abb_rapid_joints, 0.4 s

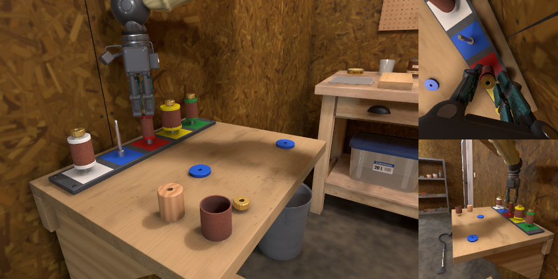R joints 121 34 36 66 -51 -71 -5, 928 -419 993, 1 0 -100, 31 -95 1, 35. Torso joints 603. Base. Camera 631 208 1165, 19 -91 -37, -98 -19 -4
MoveAbsJ [120.7,33.8,35.5,65.6,-50.6,-71.3,-5.5], vmax, fine, tool0;
g_MoveTo 35.2;
Set_torso [602.9];
Set_base [0.0,0.0,0.0];

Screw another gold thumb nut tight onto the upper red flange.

MoveAbsJ [118.0,36.5,42.8,65.7,-56.6,-74.5,-52.1], vmax, fine, tool0;
Set_torso [603.7];
Set_base [-0.1,0.0,0.0];
